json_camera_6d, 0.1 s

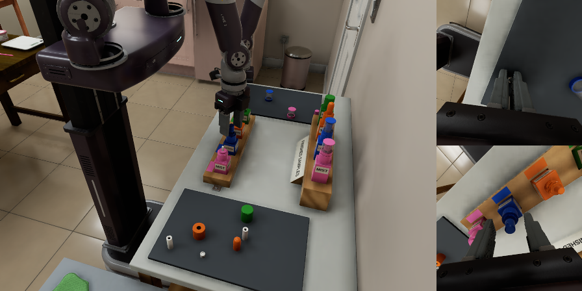R 38 -55 926, -2 78 62, 69 -44 58, 49. L 85 -195 1255, -1 78 62, 100 5 -5, 11. Base. Camera 646, 1 -78 -62
{"right": {"position": [0.038, -0.055, 0.926], "rotation": [-0.723, -0.439, 0.533, 0.691, -0.438, 0.576], "gripper": 0.049}, "left": {"position": [0.085, -0.195, 1.255], "rotation": [0.070, -0.619, 0.782, 0.997, 0.052, -0.048], "gripper": 0.011}, "base": [0.000, 0.000, 0.000]}

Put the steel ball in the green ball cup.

{"right": {"position": [0.038, -0.056, 0.926], "rotation": [-0.723, -0.438, 0.534, 0.691, -0.438, 0.575], "gripper": 0.049}, "left": {"position": [0.085, -0.195, 1.255], "rotation": [0.070, -0.619, 0.782, 0.997, 0.052, -0.049], "gripper": 0.009}, "base": [0.000, 0.000, 0.000]}
